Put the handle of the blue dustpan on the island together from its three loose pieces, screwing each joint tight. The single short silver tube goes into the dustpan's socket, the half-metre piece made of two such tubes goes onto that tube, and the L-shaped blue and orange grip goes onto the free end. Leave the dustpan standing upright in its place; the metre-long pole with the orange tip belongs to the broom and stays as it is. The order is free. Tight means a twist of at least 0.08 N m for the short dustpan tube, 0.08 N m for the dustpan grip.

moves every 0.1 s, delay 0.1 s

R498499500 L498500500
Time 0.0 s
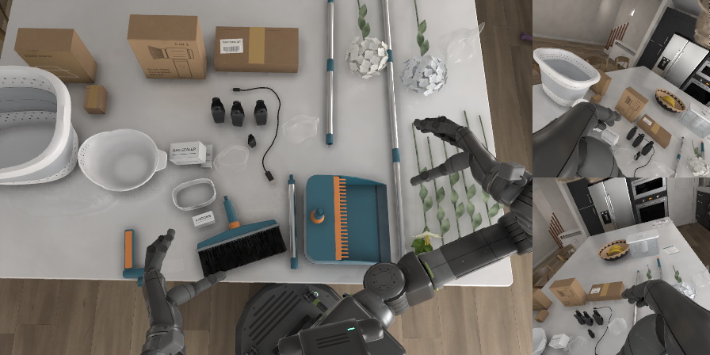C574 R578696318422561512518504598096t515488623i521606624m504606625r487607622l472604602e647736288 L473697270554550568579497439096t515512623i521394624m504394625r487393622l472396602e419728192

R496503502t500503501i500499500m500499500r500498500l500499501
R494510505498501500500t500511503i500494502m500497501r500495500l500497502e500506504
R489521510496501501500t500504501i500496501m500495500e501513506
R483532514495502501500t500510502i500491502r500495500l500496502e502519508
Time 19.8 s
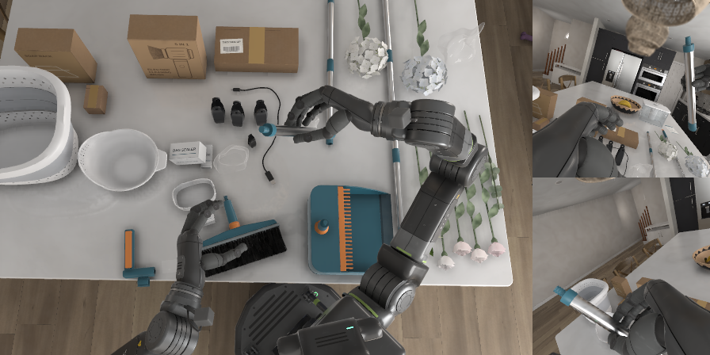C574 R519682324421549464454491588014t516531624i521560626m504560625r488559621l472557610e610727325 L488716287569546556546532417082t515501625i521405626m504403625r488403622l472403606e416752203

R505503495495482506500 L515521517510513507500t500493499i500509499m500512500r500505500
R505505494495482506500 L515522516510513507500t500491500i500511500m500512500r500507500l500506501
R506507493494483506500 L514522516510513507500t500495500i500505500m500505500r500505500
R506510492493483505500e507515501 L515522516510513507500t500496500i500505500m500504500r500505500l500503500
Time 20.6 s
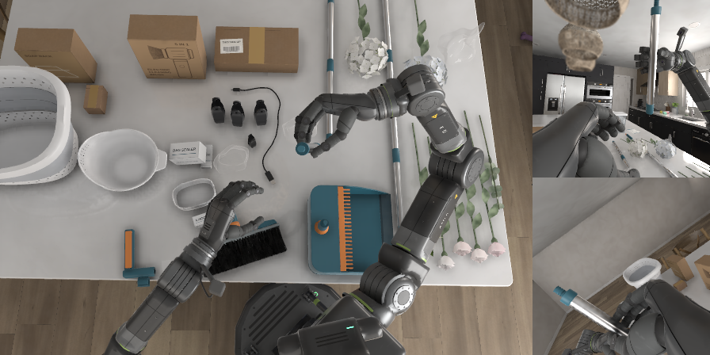C574 R525688318444527421417492556014t516531624i521560626m504560625r488559621l472557610e615742327 L502735301579548539502562422055t515487625i521417625m504417625r488416622l473416609e421772214

R508520489493482503500 L514522515510513507500
R508521489492482502500 L514522515510514507500i500499500
R508524488492482502500 L514522514510514508500
R509526487492482501500 L514521513511513508500
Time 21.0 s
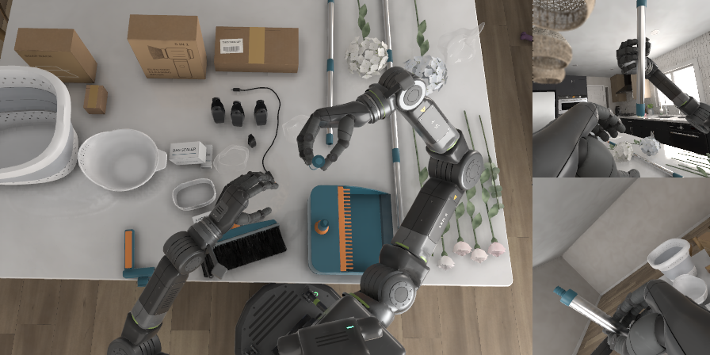C574 R530696313466515407406493533014t516531624i521560626m504560625r488559621l472557610e618748327 L508745308581550530480571433055t515488625i521418625m504418625r488417622l473416609e429783224

R509527486492483501500 L514520513511513508500
R510530485493483500500 L514521513510514508500
R510533485493483500500 L514520513510514508500
R510534485492483499500 L513520513510513507500e521497521
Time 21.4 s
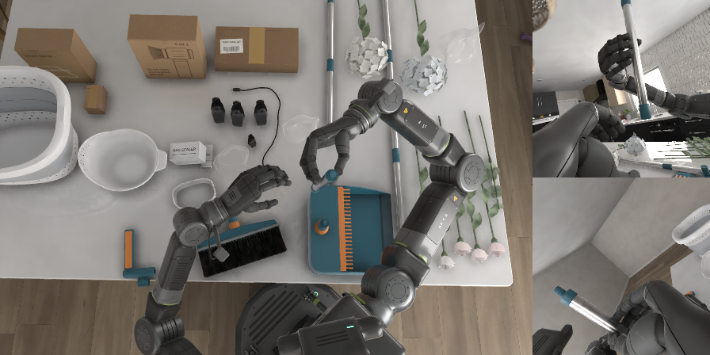C574 R535708308491503400401494509014t516531624i521560626m504560625r488558621l472557610e621754325 L514755314580556521460577450056t515488624i521418625m504418625r488417622l473416609e441791234

R510533485493483499500 L512519512509512507500e515490518
R510531485494484499500 L511517510508511507500e512486516
R507523488495489499500 L508511506506508505500e509488512
R504515491497493499500 L505507503504505503500e505491508
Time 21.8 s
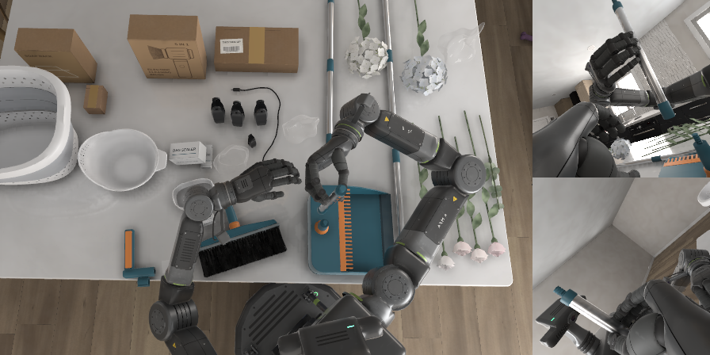C574 R541724302517490402402494483014t516531624i521560626m504560625r488558621l472557610e623757324 L520764320577562514443577471056t515488624i521418625m504418625r488417622l473416609e449787243

R502507495
L501500499
hold
hold
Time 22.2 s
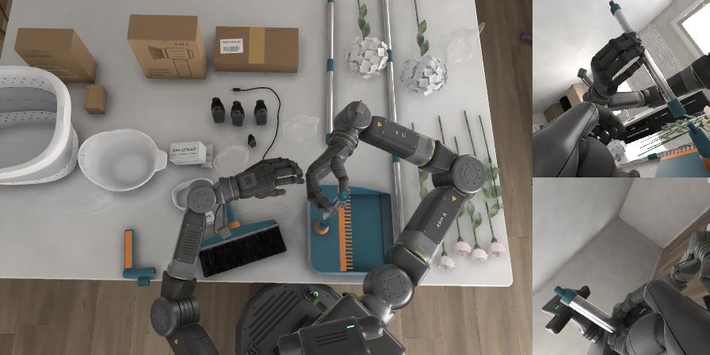C574 R541727300521488403402495479014t516531624i521560626m504560625r488558621l472557610e623758324 L521766321577563513441577475056t515488624i521418625m504418625r488417622l473416609e450786244

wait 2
R500498497500499500500 L500498498
R499498497 L499497497
R499498497
hold
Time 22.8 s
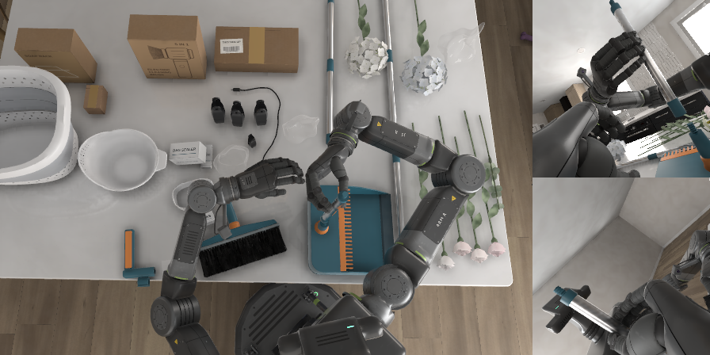C574 R541727300522489403402495479014t516531624i521560626m504560625r488558621l472557610e623758324 L521765321577563513441577475056t515488624i521418625m504418625r488417622l473416609e450786244

hold
hold
R501502498
R503505497
R504507496
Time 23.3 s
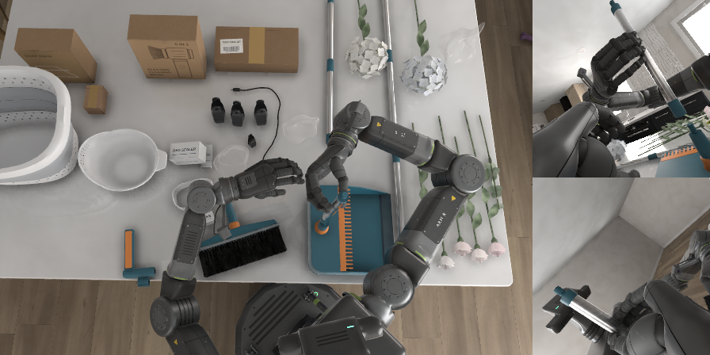C574 R541727300522489403402495479014t516531624i521560626m504560625r488558621l472557610e623758324 L521765320577563513441577475056t515488624i521418625m504418625r488417622l473416609e449786244

R503507497
R502506498
R500504498
hold
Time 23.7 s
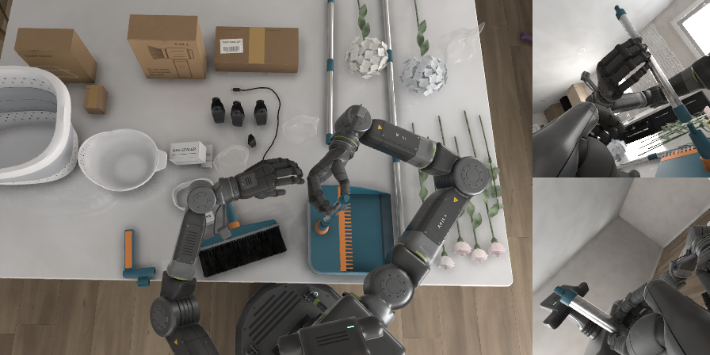C574 R543730299522488403402495479014t516531624i521560626m504560625r488558621l472557610e625758323 L521765320577563513441577475056t515488624i521418625m504418625r488417622l473416609e449786244

hold
hold
hold
R500500498
R500502498
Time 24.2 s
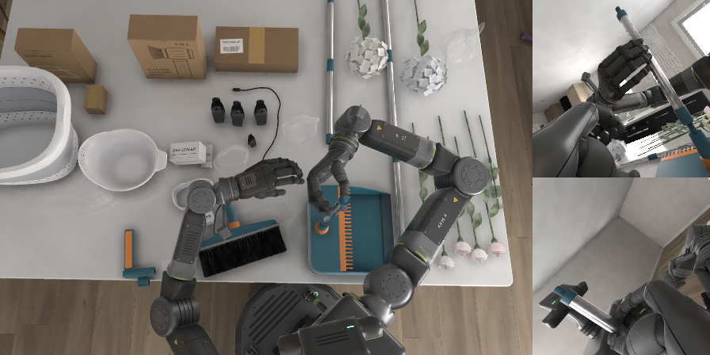C574 R543731299522489403402495479014t516531624i521560626m504560625r488558621l472557610e625758323 L521765320577563513441577475056t515488624i521418625m504418625r488417622l473416609e449786244

R500503498
R500503498
R500503498
R500503499
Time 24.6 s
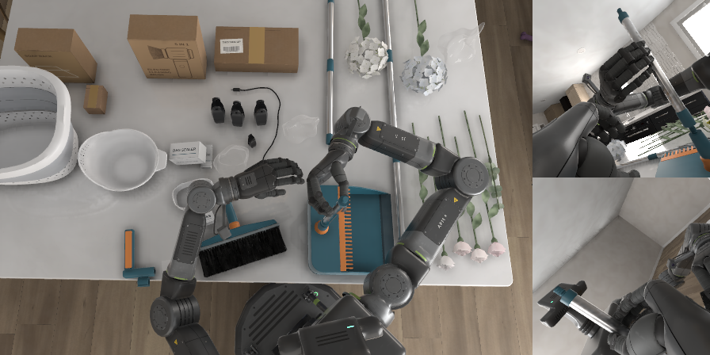C574 R543732299522489403402495479014t516531624i521560626m504560625r488558621l472557610e625758323 L521765320577563513441577475056t515488624i521418625m504418625r488417622l473416609e449786244

R500503499
R500503498
R500503498
R500502498
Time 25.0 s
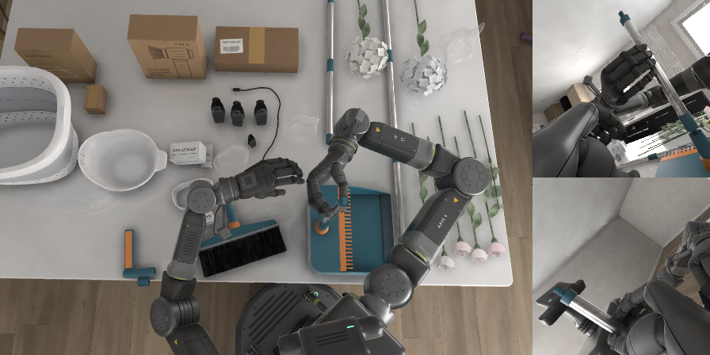C574 R543734299522488403402495479014t516531624i521560626m504560625r488558621l472557610e626759322 L521765320577563513441577475056t515488624i521418625m504418625r488417622l473416609e449786244

R500501499
hold
R500499498
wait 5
R500499499500505500500t499520493i499488495r500497499
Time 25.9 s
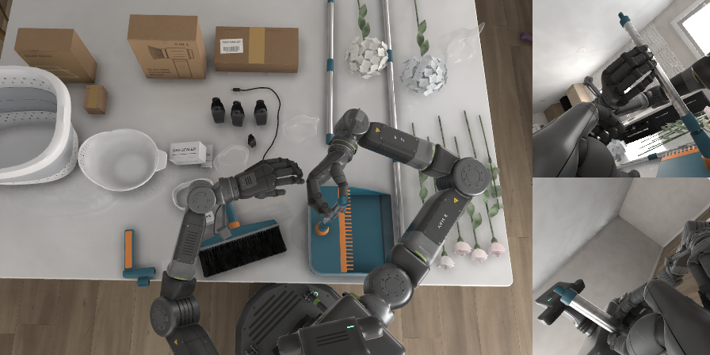C574 R543735299522488403402495479014t516531624i521560626m504560625r488559621l472557610e626759322 L521765320577563513441577475056t515488624i521418625m504418625r488417622l473416609e449786244

R501499499500511500500t499522492i499487495
R503499499501516500500m501495498
R503499499501518500500
R502499499500519500500r501496498
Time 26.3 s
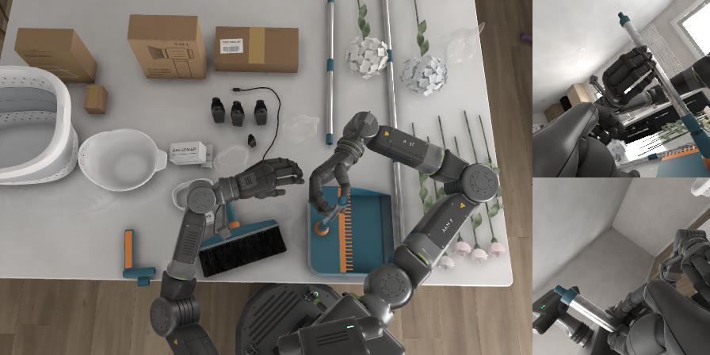C574 R543735299508489401400495493013t516531624i521560625m504560625r487559621l472557610e632758317 L521765320577563513441577475056t515488624i521418625m504418625r488417622l473416609e449786244

R502499499500520500500m500495498
R503499499500520500500
R503499498500519500500e525503465
R503499498500519500500
